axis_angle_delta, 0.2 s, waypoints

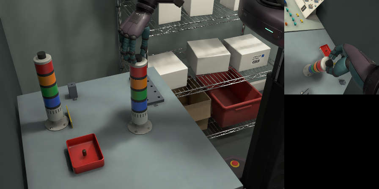R 499 -79 299, 1 0 -100, 86 50 1, 34, tips 15 22 124, 23 71 125, 6 71 126, -10 40 66, -22 39 60. Base. Camera 803 772 833, -28 -75 -60, -93 36 -2

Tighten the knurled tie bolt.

position: -0.2 0.1 0.0; rotation: 0.01 0.02 1.00 29.1; gripper: 3.4; thumb: 0.0 -0.1 0.0; index: 0.0 0.0 0.0; middle: 0.0 0.1 0.0; ring: 0.0 0.0 0.0; little: 0.1 0.1 0.0
base: 0.0 0.0 0.0
